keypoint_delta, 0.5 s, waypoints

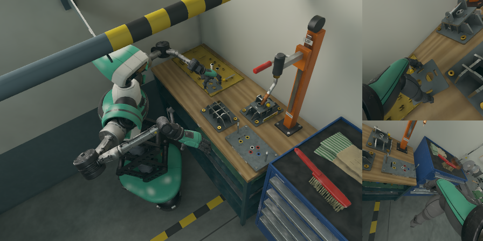R -76 939 631, 0 100 0, 100 0 -1, 96, tips 15 -12 123, 21 106 124, 4 106 125, -13 107 122, -28 104 102. L 38 1104 1214, 0 100 0, -94 -1 -33, 90, tips 15 5 124, 24 -100 125, 6 -101 126, -10 -42 56, -22 -42 51. Base. Camera 1217, -11 76 64, 99 15 0

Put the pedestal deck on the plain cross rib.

R499500499501500501501500501 L518503355518500494481500506t501464500i499519503m499517500r500500500l500500500 B500500500
